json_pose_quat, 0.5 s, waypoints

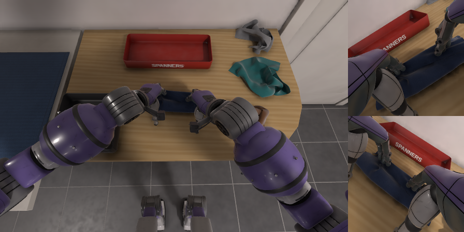R 377 -65 41, -2 16 -99, 99 17 1, 96, tips 15 -12 123, 21 105 125, 4 106 125, -13 106 122. L 409 50 30, -3 -16 -99, -98 17 0, 96, tips 15 12 123, 21 -106 124, 4 -106 125, -12 -106 121. Base. Head 0 66. Camera 139 0 558, 41 0 -91, 0 -100 0
{"right": {"position": [0.377, -0.065, 0.041], "rotation": [0.060, -0.643, -0.761, -0.057], "gripper": 0.096, "thumb": [0.015, -0.012, 0.123], "index": [0.021, 0.105, 0.125], "middle": [0.004, 0.106, 0.125], "ring": [-0.013, 0.106, 0.122]}, "left": {"position": [0.409, 0.050, 0.030], "rotation": [0.060, 0.641, -0.763, 0.052], "gripper": 0.096, "thumb": [0.015, 0.012, 0.123], "index": [0.021, -0.106, 0.124], "middle": [0.004, -0.106, 0.125], "ring": [-0.012, -0.106, 0.121]}, "base": [0.000, 0.000, 0.000], "head": [-0.001, 1.153]}

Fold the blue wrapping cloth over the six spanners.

{"right": {"position": [0.387, -0.065, 0.037], "thumb": [0.015, -0.012, 0.122], "index": [0.021, 0.106, 0.124]}, "left": {"position": [0.411, 0.050, 0.027], "index": [0.020, -0.106, 0.124], "ring": [-0.012, -0.107, 0.121]}, "head": [-0.001, 1.150]}
